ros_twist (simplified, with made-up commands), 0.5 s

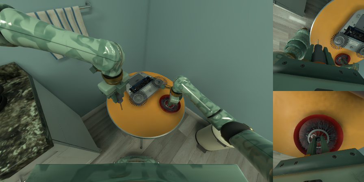R 489 -239 764, 0 1 -100, 96 -27 0, 15. L 388 83 986, 1 2 -100, 77 -64 -1, 32. Base. Head 0 52. Camera 153 0 1335, 61 0 -79, 0 -100 0

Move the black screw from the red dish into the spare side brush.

right_twist: {linear: {x: -0.002, y: 0.000, z: 0.024}, angular: {x: 0.00, y: 0.00, z: 0.00}}
right_gripper: {position: 0.000}
left_twist: {linear: {x: 0.000, y: 0.000, z: 0.000}, angular: {x: 0.00, y: 0.00, z: 0.00}}
left_gripper: {position: 0.000}
cmd_vel: {linear: {x: 0.000, y: 0.000}, angular: {z: 0.000}}
head: {pan: 0.00, tilt: 0.00}
